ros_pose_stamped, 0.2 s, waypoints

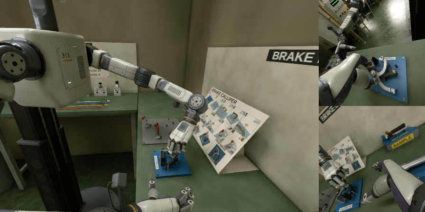R 538 -265 84, 18 91 -36, 98 -20 0, 96, tips 15 -12 123, 21 106 124, 4 106 125, -13 107 122, -28 104 102. L 565 -82 68, 0 0 -100, 66 75 0, 23, tips 15 -27 125, 24 -65 125, 6 -66 126, -10 -41 60, -22 -40 53. Base. Camera 520 -575 474, -6 93 -37, 100 8 2
right_pose: {position: {x: 0.5377, y: -0.2647, z: 0.0839}, orientation: {x: -0.638, y: -0.524, z: -0.437, w: 0.357}}
right_gripper: {position: 0.0960}
right_thumb: {thumb_x: 0.0150, thumb_y: -0.0121, thumb_z: 0.1231}
right_index: {index_x: 0.0211, index_y: 0.1057, index_z: 0.1242}
right_middle: {middle_x: 0.0040, middle_y: 0.1063, middle_z: 0.1253}
right_ring: {ring_x: -0.0125, ring_y: 0.1067, ring_z: 0.1216}
right_little: {little_x: -0.0281, little_y: 0.1044, little_z: 0.1022}
left_pose: {position: {x: 0.5648, y: -0.0816, z: 0.0677}, orientation: {x: 0.356, y: 0.935, z: -0.001, w: 0.001}}
left_gripper: {position: 0.0232}
left_thumb: {thumb_x: 0.0151, thumb_y: -0.0273, thumb_z: 0.1249}
left_index: {index_x: 0.0243, index_y: -0.0648, index_z: 0.1255}
left_middle: {middle_x: 0.0059, middle_y: -0.0663, middle_z: 0.1260}
left_ring: {ring_x: -0.0097, ring_y: -0.0409, ring_z: 0.0598}
left_little: {little_x: -0.0216, little_y: -0.0402, little_z: 0.0534}
base: {forward: 0.0000, left: 0.0000, turn_left: 0.000}

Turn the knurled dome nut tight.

right_pose: {position: {x: 0.5378, y: -0.2642, z: 0.0840}, orientation: {x: -0.638, y: -0.524, z: -0.436, w: 0.357}}
right_index: {index_x: 0.0211, index_y: 0.1056, index_z: 0.1243}
right_ring: {ring_x: -0.0126, ring_y: 0.1067, ring_z: 0.1216}
left_pose: {position: {x: 0.5641, y: -0.0805, z: 0.0671}, orientation: {x: 0.199, y: 0.980, z: 0.001, w: 0.000}}
left_gripper: {position: 0.0221}
left_thumb: {thumb_x: 0.0150, thumb_y: -0.0281, thumb_z: 0.1249}
left_index: {index_x: 0.0243, index_y: -0.0643, index_z: 0.1255}
left_middle: {middle_x: 0.0059, middle_y: -0.0653, middle_z: 0.1250}
left_ring: {ring_x: -0.0098, ring_y: -0.0409, ring_z: 0.0617}
left_little: {little_x: -0.0211, little_y: -0.0392, little_z: 0.0582}
base: {forward: 0.0000, left: -0.0001, turn_left: 0.000}
